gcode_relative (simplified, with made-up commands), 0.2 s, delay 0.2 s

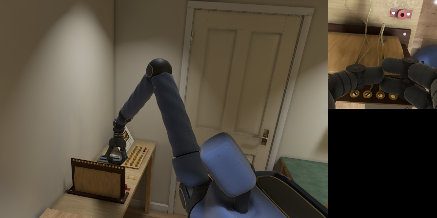R 350 -862 216, 10 21 -97, -91 42 0, 0, tips 0 -10 159, 15 8 160, -15 7 161. Base. Camera 442 475 1073, -26 -91 -33, -97 25 7

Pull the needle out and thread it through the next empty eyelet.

G91 G1 X1.5 Y3.8 Z-3.5 A7.5 B-3.3 C-0.2 S0.0
M100 (thumb) 0.0 0.1 -1.0
M100 (middle) 0.0 -0.4 -0.9
